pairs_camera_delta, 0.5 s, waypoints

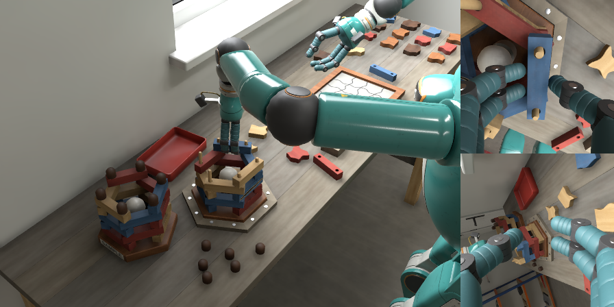R 224 -252 1419, -80 59 10, 48 54 69, 28, tips 0 -23 146, 12 22 147, -12 22 147. L 6 -24 1254, 0 77 64, 16 -63 76, 22, tips 0 20 145, 12 -19 146, -12 -20 146. Base. Camera 924, 0 -76 -65

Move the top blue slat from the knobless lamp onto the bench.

R: position x=+0 y=+0 z=+0 thumb thumb_x=+0 thumb_y=+0 thumb_z=+0 index index_x=+0 index_y=+0 index_z=+0 middle middle_x=+0 middle_y=+0 middle_z=+0 | L: position x=+0 y=+2 z=+2 rotation rx=+0.0 ry=+0.0 rz=+0.1 grip=-21 thumb thumb_x=+0 thumb_y=-15 thumb_z=-5 index index_x=+0 index_y=+14 index_z=-4 middle middle_x=+0 middle_y=+13 middle_z=-3 | base forward=+0 left=+0 turn_left=+0.0
